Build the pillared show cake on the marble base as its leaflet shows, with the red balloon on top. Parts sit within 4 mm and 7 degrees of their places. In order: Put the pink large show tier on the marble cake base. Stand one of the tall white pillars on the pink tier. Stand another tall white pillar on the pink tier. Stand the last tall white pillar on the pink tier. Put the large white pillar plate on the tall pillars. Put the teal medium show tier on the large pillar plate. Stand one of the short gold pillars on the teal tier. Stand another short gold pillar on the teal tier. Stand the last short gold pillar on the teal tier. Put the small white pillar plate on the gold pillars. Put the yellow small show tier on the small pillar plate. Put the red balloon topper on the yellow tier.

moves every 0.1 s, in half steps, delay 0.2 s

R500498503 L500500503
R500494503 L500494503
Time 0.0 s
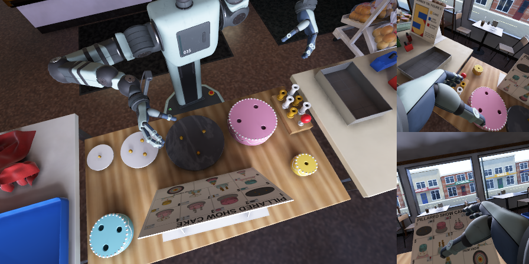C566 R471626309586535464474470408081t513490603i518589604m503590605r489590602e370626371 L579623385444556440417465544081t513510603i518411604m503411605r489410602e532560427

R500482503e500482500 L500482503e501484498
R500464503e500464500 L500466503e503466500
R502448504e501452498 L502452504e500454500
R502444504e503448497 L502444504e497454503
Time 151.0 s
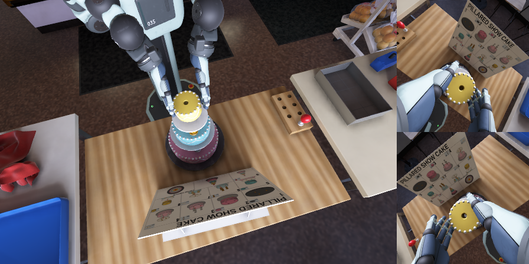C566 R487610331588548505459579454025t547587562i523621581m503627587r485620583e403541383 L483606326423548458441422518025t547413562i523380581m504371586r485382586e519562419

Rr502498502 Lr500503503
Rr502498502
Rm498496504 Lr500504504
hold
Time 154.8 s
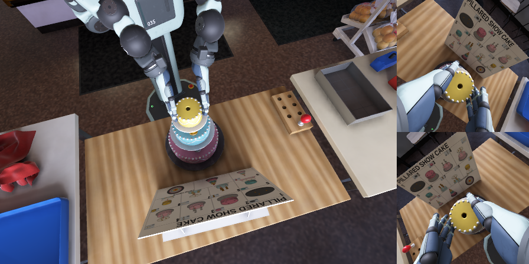C566 R488617331587550502458576450025t547587562i523621581m504628586r485622582e406541382 L483613326422543455444420522025t547413562i523380581m504371586r485378582e526566420

R489498501m498497503 L510498506
R473496495 L525496511r500503503
R464484493m499499501r500501499 L535484514r500501501
R468458494m501503497 L532458514r499498498
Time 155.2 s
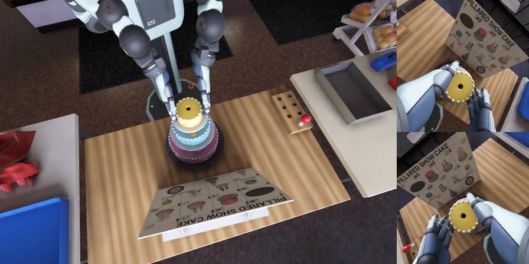C566 R487617330587550503458576450024t547587562i523621581m503626589r485620584e404541382 L484613326421542455444420522025t546413562i523380581m504371586r486380584e528566421

R475436495497498497500r500501498 L537440515500500497500r499498497
R480430493491492495500 L560438519498496490500
R481438492486486491500 L584454524495492481500
R486452491480482486500 L597474524493490471500r500501500
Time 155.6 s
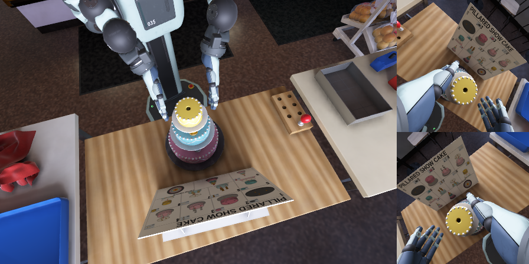C566 R481607328588548503460576448025t547587562i523621581m503628587r485621583e397539386 L492604329422543455443421523025t546413562i523380581m504371586r485379583e529561426

R489462491476478482500 L596490523493488468500r500501500
R489468491473478482500 L581498521493490471500r500497496
R488468490473478482500 L561498517494492476500
R489468491473478482500 L532498511
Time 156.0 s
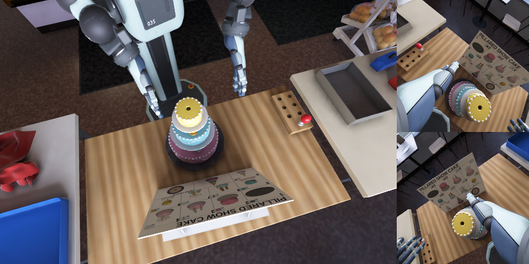C566 R479599326591541508473571435025t547587562i523621581m504628586r485621582e390540387 L510600332434554448429433522025t547413562i523380581m504371586r485383587e530557432

R491474492479482485500 L510500506500498494500
R495486496489490491500
L499498502500500500500
hold
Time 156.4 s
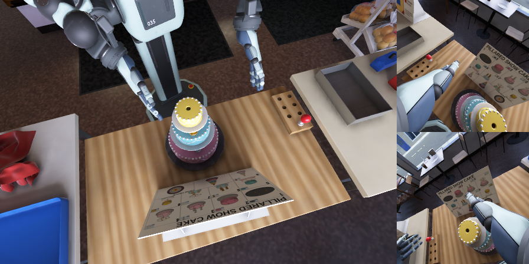C566 R476592324594532516493559420025t547587562i523621581m504628586r485621582e381543385 L519600334442559444421442520025t547413562i523380581m504371586r485381585e532555435

hold
hold
hold
L499500502t508505503i500503504m500501501r500501500
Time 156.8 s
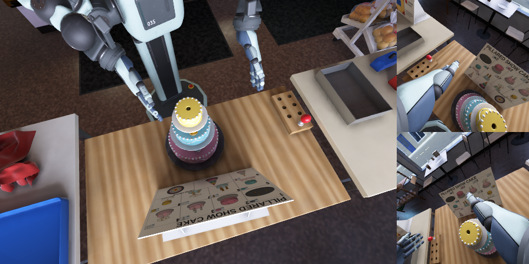C566 R477592324594531516494559420025t547587562i523621581m504628586r485621582e381543384 L519600334442559444421442520025t547413562i523380581m504371586r485381585e532555435

Lt519525516i499508510m500509508r500515510
Lt513550531i498521518m501523515r503556513
Lt486570538i498523517m501528514r506579485
Lt454573526i498521512m501526508r505561461
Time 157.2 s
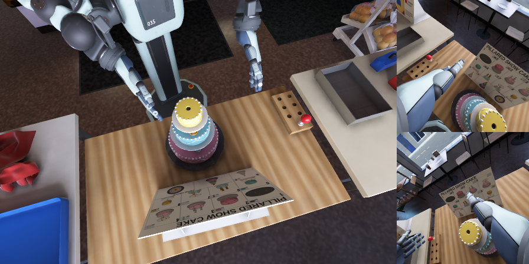C566 R476592324594531516494559420025t547587562i523621581m504628586r485621582e381543385 L519600334442559444421442520032t560426571i522385588m504378594r486392594e532556435

Lt456547512i499513506m501515502r504527459
Lt473528500m500508501
Li500502501
Lt493506498r500500497
